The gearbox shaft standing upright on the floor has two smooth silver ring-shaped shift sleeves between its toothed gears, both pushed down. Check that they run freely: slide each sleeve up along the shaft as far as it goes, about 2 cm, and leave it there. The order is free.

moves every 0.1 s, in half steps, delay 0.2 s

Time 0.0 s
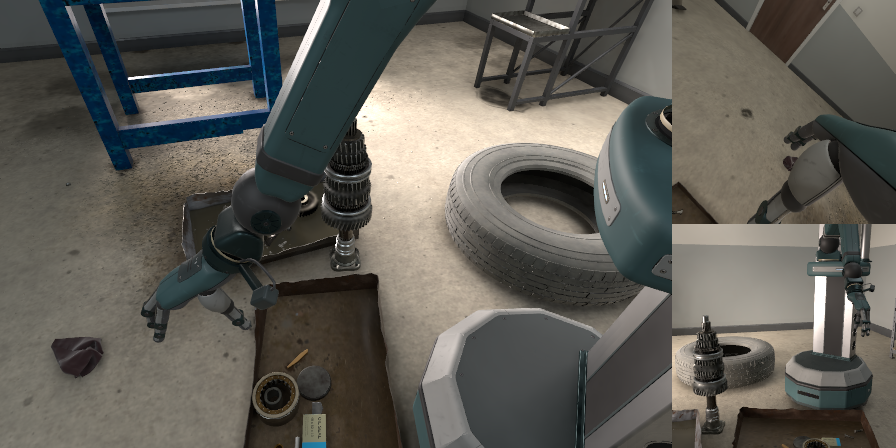C542 R454618327500600501401500487096t515488623i521606624m504606625e532492340

hold
Rt507504501i500503499m500501500
Rt537527501i501509496m500509499
Rt558557487i503525486m500522495
Rt550581466i505530479m500538482
Rt510587453i504527478m500535479
Rt485561464i503516485m500519487
Rt479532481i501506494m500507494
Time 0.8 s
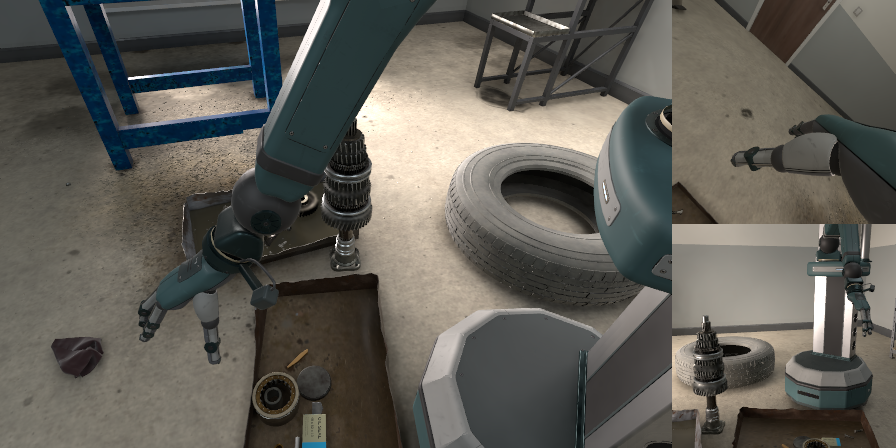C542 R454618327500600501401500487064t579555603i525631610m504638615e532492340

Rt490510495i499500500m500499501
Rt495495505i493474520m500478513
Rt492479512i491441528m500425515
Rt482465511i493421520m502401479
Rt471457500i497438506m502426457
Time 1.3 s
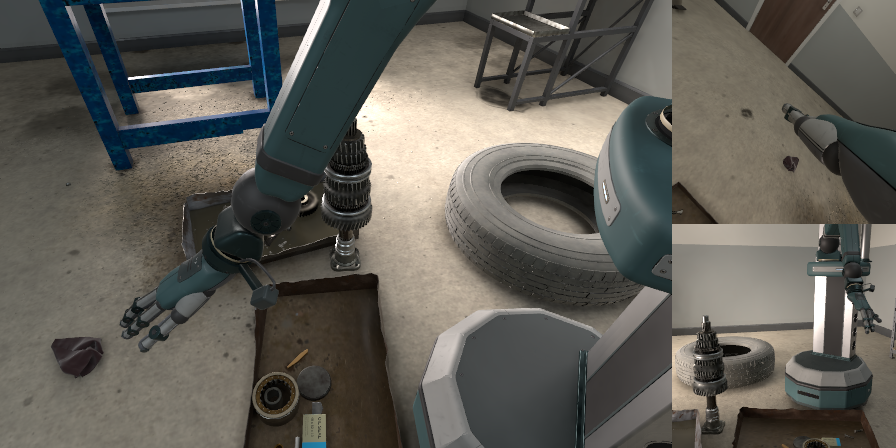C542 R454618327500600501401500487018t558597581i522626613m504635616e532492340

Rt472463495m502469461
Rt480476493m501494484
Rt492490497i500496499m501498493
Rt497498498i500497499m500499494
R500502500t498498498i501495498m500500496
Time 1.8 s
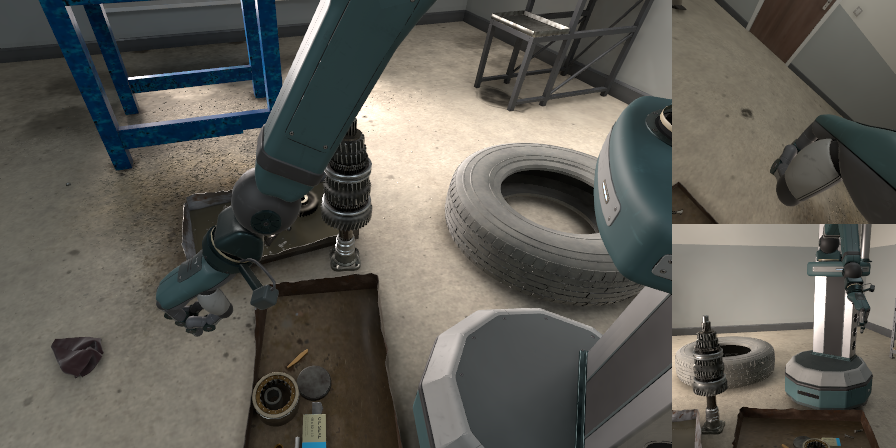C542 R454618327500600501401500487000t524546583i517554626m506544579e532492340

R500510500e500510500
R500522500i500497499e500522500
R500534500i500497499e500534500
R500542500e500542500
R500550500i500499500e498550500
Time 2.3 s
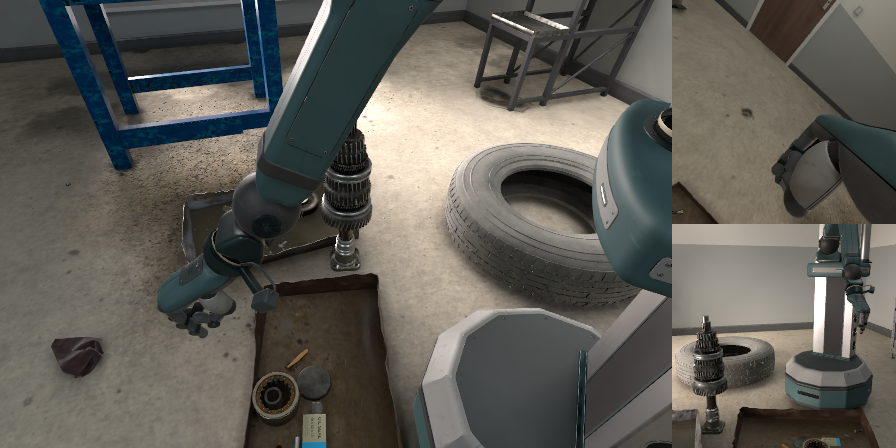C542 R454621327500600501401500487000t521544580i517548624m506544575e531497340

R500552500e498552500
R500550500i500501501e498550500
R502548500i500501500e500546500
R502544500e500544500
R500544500e500544500
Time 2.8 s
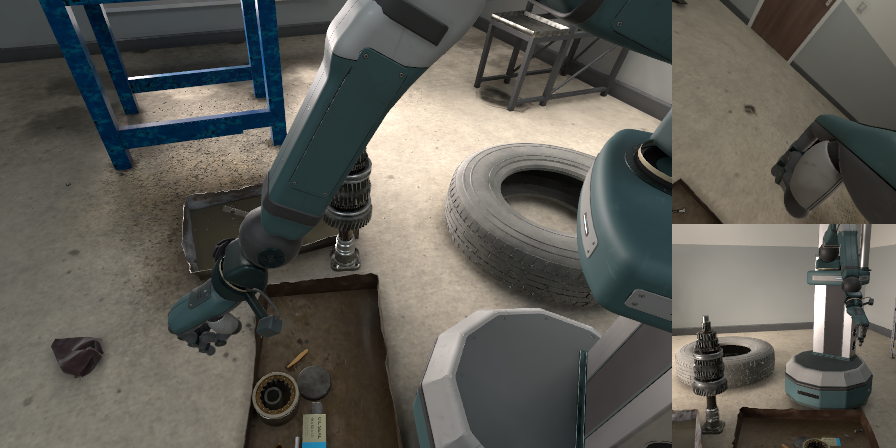C542 R454633327500600501401500487000t521544580i517547624m506544575e531507340

R500544500i500502501e500544500
R500544500i500502501e500544500
R500542500e500542500
R500540500i499502500e500540500
R500540500e500540500
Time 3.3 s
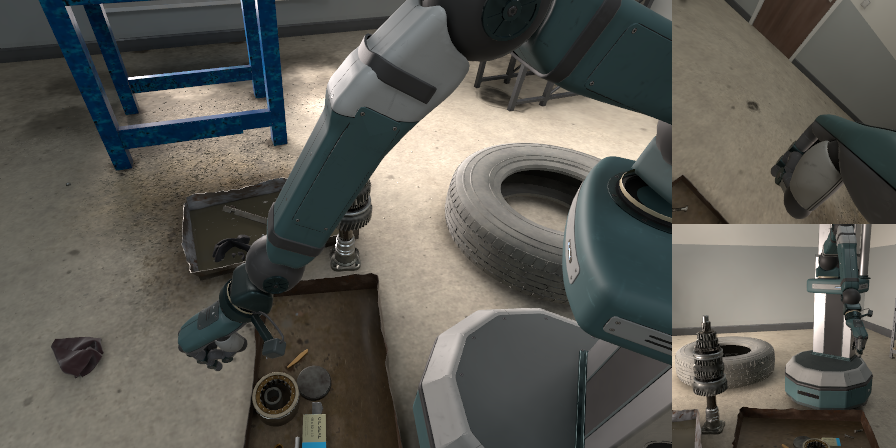C542 R454645327500600501401500487000t521544580i518546624m506544575e531519340

R500540500e500540500
R500538502i500502501e502538500
R502542502i500502501e500542500
R500540500e500542500
R500542500e500542500
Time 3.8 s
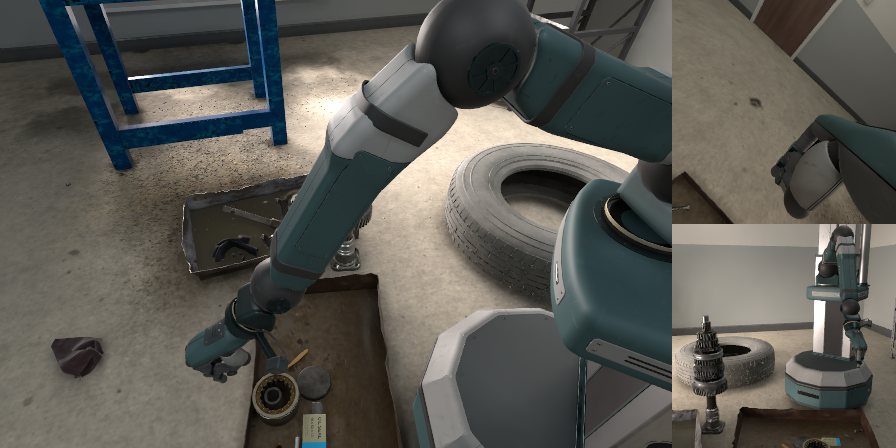C542 R454655327500600501401500487000t521544580i518546624m506544575e531529340

R500542500e500542500
R500542500e500542500
R500538500e502538500
R500530500e504532500
R500520500e504522500
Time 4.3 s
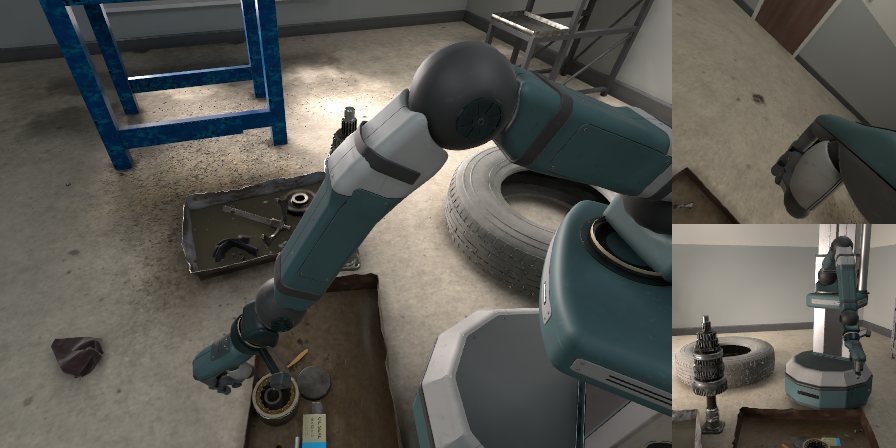C542 R454667327500600501401500487000t521544580i518547624m506544575e531542340

R500508500
hold
hold
hold
hold
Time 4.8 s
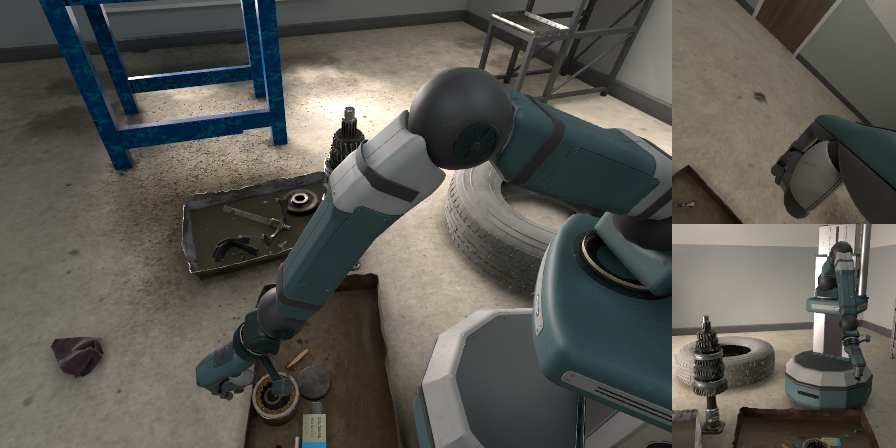C542 R454671327500600501401500487000t521544580i518547624m506544575e531545340

R509500517498506502500
R519500536493514505500
R531498557489524507500
R538498570487528509500
R541498580485532509500
R543498584485534511500
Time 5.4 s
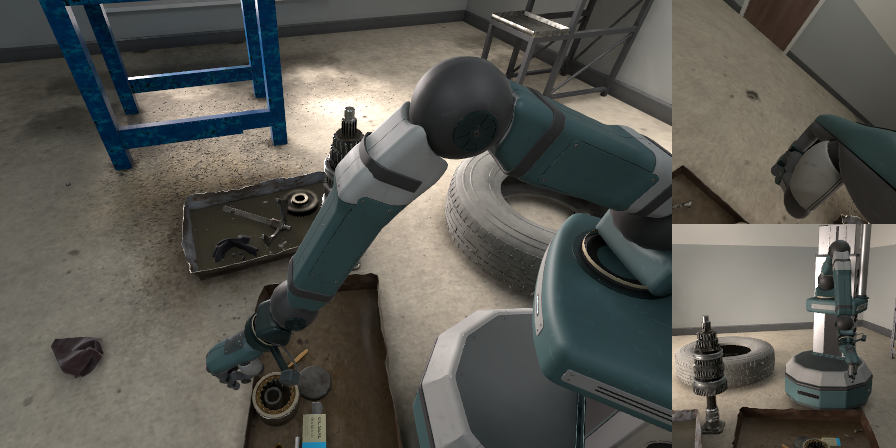C542 R459670335496600495400496499000t521544580i518547624m506544575e533542345

R545500586485534511500
R545500586487534511500
R543500584487534511500
R543500582487534513500
R543500582487534513500
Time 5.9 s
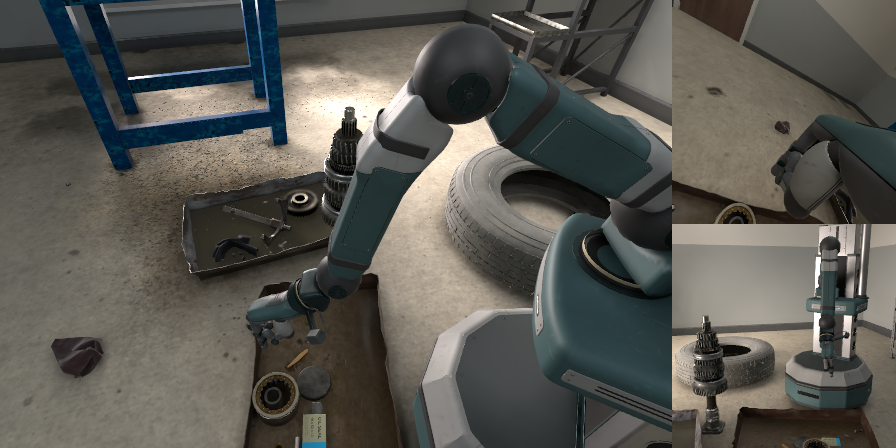C542 R468670354485598486404489527000t521544580i518547624m506544575e534539355

R545500582487534513500
R545500582487534513500
R543500582487534515500
R543500582489534515500
R545500582489534515500
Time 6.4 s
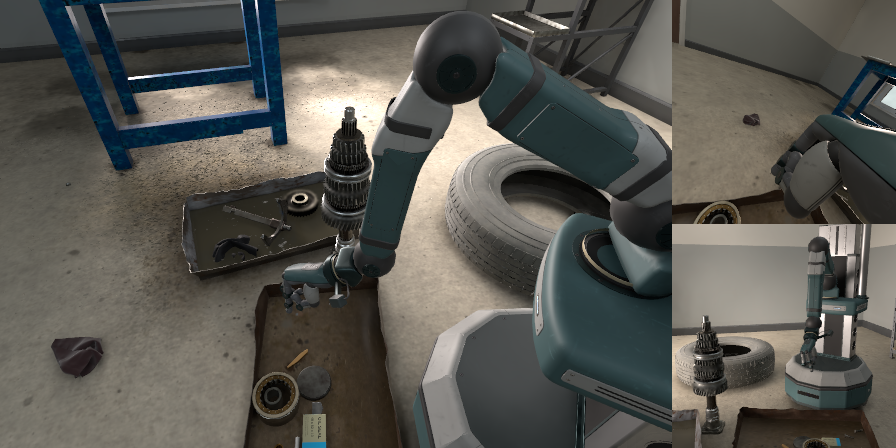C542 R479669374468593481419484556000t521544580i518547624m506544575e536539367

R545500580489534515500
R545500580488534517500
R543500580488532517500
R545500580488532517500
R545502580490532519500
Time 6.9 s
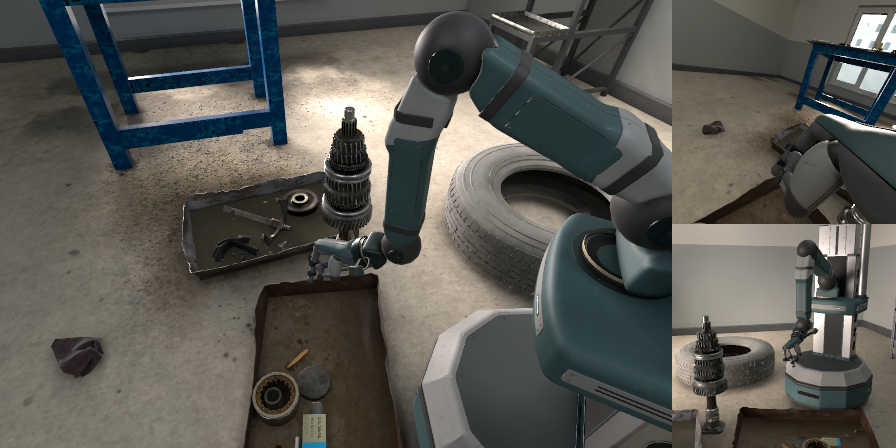C542 R490669396448584483444482581000t521544580i518547624m506544575e539544383

R545502580490532519500
R545500582490532519500
R545498582490532521500
R547500582492532521500
R549502583492532521500
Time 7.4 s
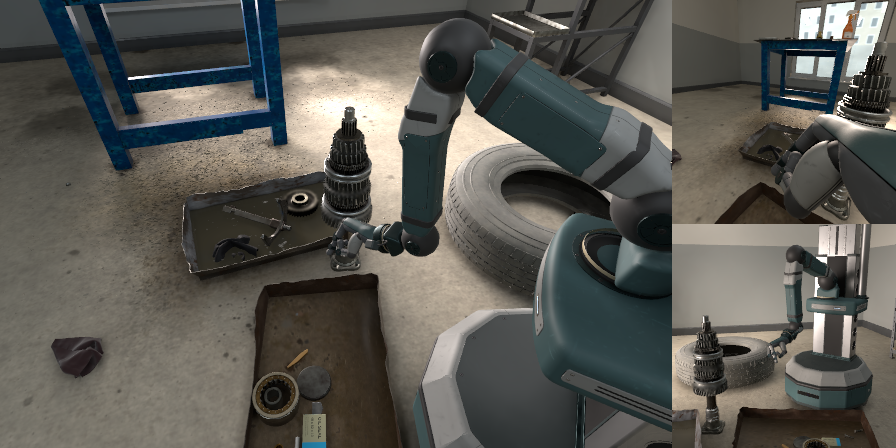C542 R501668417431573493473483595000t521544580i518547624m506544575e545549397

R549502585494532524500
R549502585494530524500
R549502585494530524500
R551500587494530526500
R552500589494530526500
